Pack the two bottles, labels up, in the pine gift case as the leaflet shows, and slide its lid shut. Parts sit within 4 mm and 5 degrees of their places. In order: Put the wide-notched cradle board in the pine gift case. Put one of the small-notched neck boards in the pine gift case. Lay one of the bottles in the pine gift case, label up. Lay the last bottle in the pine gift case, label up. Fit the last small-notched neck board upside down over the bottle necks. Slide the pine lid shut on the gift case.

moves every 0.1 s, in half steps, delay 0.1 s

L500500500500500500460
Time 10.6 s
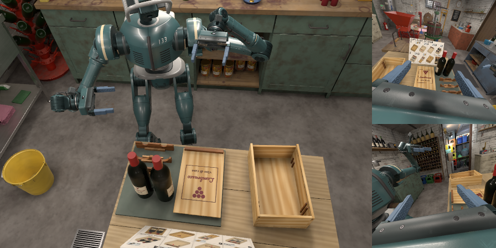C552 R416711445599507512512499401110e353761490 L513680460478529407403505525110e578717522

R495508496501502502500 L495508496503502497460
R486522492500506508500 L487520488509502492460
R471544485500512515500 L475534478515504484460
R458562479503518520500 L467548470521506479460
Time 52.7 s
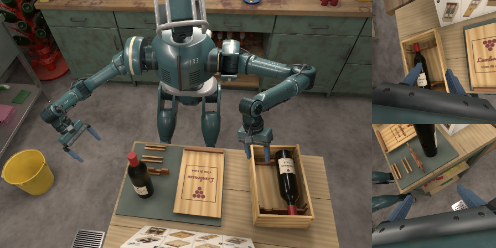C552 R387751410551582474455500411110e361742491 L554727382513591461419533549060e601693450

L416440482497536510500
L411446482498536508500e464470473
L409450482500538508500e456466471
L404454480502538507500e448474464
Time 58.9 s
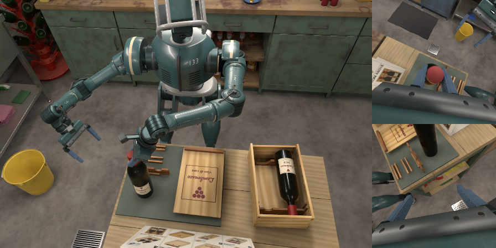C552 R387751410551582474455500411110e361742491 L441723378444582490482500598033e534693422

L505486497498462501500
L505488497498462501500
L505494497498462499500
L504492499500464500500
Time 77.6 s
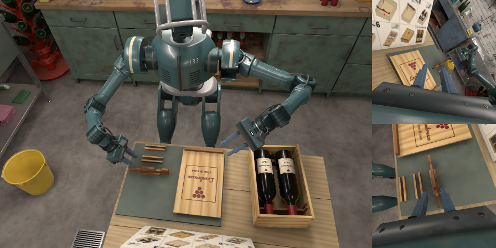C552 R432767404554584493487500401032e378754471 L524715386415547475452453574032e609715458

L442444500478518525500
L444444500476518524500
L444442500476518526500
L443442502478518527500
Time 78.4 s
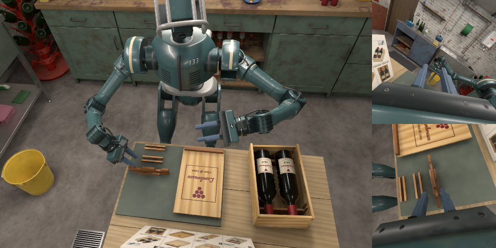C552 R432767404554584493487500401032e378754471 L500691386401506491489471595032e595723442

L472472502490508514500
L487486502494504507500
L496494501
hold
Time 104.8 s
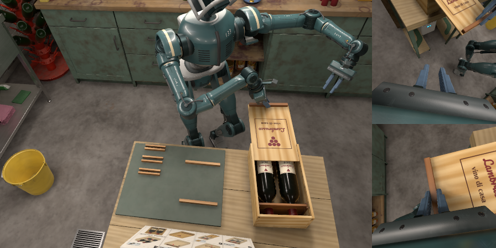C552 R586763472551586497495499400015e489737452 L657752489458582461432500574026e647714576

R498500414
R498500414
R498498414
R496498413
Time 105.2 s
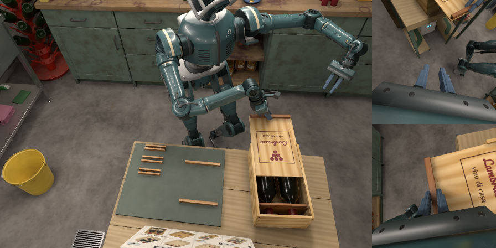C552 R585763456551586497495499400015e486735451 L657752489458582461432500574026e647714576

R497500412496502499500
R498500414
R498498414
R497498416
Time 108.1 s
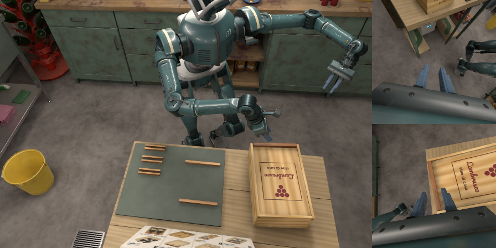C552 R573740419551586496494499400036e480721445 L657752489458582461432500574026e647713576

R483452501
R490472499
hold
hold
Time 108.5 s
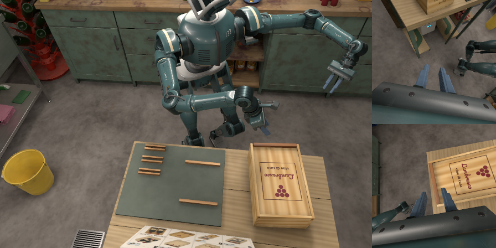C552 R571734419551586496494499400036e478717445 L657752489458582462432500574026e647713576

R500500500
hold
hold
hold
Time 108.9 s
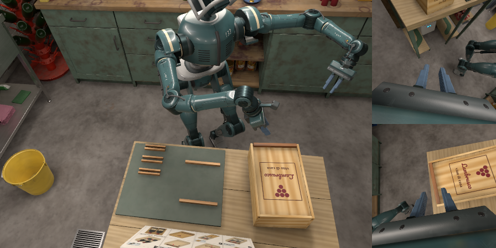C552 R571734419551586496494499400036e478717445 L657752489458582462432500574026e647713576

hold
hold
hold
hold
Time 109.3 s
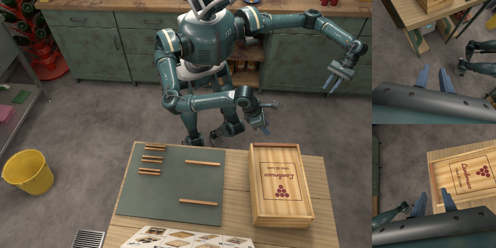C552 R571733419551586496494499400036e478717445 L657752489458582462432500574026e647713576

done
